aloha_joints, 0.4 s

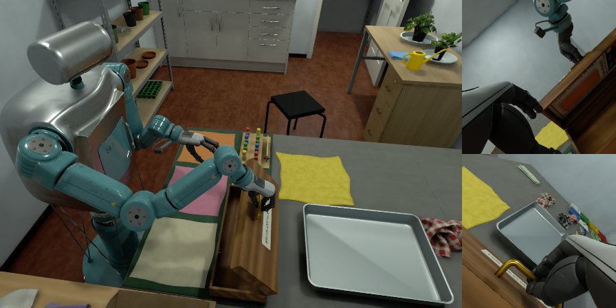R joints 67 10 -30 73 18 -87 25, 676 -157 202, -1 0 -100, 100 -2 -1, 0, tips 16 39 123, 21 51 126, 4 51 124. L joints 10 0 -36 134 -29 -68 22, 474 51 197, 58 -8 -81, -80 12 -59, 64, tips 15 -8 125, 21 -86 126, 4 -86 125. Torso joints 271. Base. Camera 652 -748 927, -9 75 -66, 99 12 0
[0.183, 0.006, -0.634, 2.347, -0.499, -1.182, 0.375, 0.66, 0.015, -0.008, 0.125, 0.021, -0.086, 0.126, 0.004, -0.086, 0.125, 1.166, 0.170, -0.518, 1.268, 0.315, -1.524, 0.443, 0.00, 0.016, 0.039, 0.123, 0.021, 0.051, 0.126, 0.004, 0.051, 0.124, 0.271, 0.000, 0.000, 0.000]

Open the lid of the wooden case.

[0.480, 0.078, -0.700, 2.177, -0.437, -1.256, 0.564, 0.66, 0.015, -0.007, 0.125, 0.021, -0.087, 0.126, 0.004, -0.086, 0.125, 1.166, 0.171, -0.516, 1.271, 0.318, -1.525, 0.440, 0.00, 0.019, 0.061, 0.114, 0.019, 0.033, 0.118, 0.004, 0.051, 0.123, 0.272, 0.000, 0.000, 0.000]
